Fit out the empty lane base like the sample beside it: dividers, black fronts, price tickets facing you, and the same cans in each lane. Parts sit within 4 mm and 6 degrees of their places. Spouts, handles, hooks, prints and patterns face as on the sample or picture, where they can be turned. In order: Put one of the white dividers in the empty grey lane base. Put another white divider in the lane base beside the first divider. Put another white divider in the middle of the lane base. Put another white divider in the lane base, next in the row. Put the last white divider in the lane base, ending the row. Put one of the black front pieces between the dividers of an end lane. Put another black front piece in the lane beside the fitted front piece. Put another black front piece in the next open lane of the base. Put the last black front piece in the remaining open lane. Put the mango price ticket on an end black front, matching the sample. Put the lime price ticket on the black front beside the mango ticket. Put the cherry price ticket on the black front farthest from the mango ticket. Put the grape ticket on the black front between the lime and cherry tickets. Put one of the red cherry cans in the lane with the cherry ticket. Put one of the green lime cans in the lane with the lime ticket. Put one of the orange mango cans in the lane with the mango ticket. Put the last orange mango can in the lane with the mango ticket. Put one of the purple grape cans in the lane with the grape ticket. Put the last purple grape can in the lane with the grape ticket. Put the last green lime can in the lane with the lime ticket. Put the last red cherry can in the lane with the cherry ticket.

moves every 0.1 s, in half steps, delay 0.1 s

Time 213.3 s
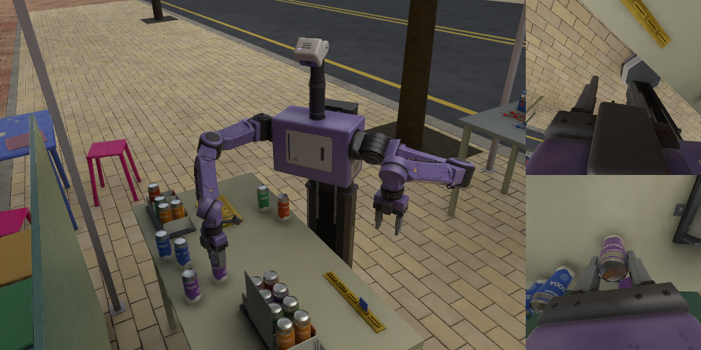C530 R447742528500600500562500421048e440669610 L588710521500600500418500558053e656684561

R500500500500500500492
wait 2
R500486500
R498468501
R497432503498502501500e492472510
R492400512498508501500
R477370532500520500500
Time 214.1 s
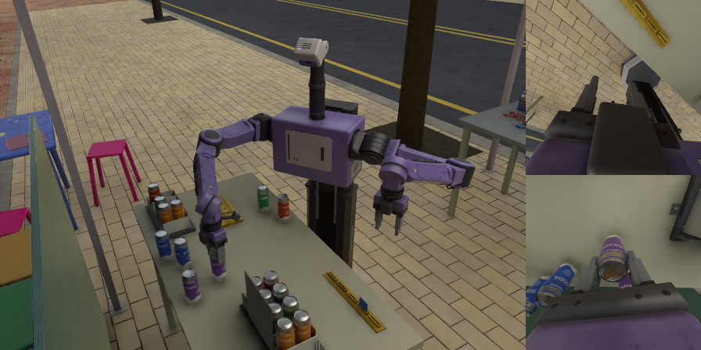C530 R446735528500600500561500421048e440667611 L588710520500600500418500558053e656684561

R460358556500534500500
R437360588502552499500
R418374614499568498500
R405406634501580497500
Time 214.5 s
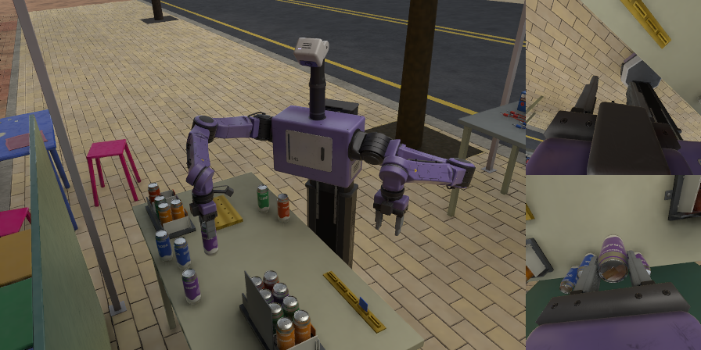C530 R439713538499600499543500410048e434656620 L588710520500600500418500558053e656684561

R399438641501586497500
R398470643502588499500
R397486641502588499500
R398498643502588499500
